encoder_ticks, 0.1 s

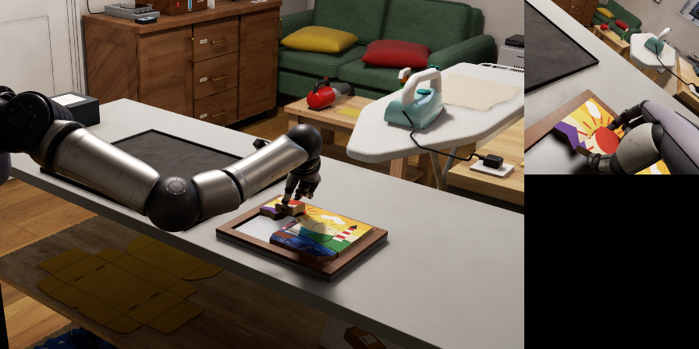R joints 147 114 50 81 -92 -71 -7, 379 -541 895, 0 30 -95, 96 -26 -8, 23, tips 14 14 104, 13 60 105, 6 37 53, -9 36 47. Torso joints 742. Base. Camera -913 -849 1522, 88 26 -39, 29 -96 3
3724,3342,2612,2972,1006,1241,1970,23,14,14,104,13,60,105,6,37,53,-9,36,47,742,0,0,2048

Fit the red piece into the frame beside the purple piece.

3719,3348,2609,2983,995,1255,1982,7,15,26,102,14,49,103,6,37,53,-9,35,47,742,0,0,2048
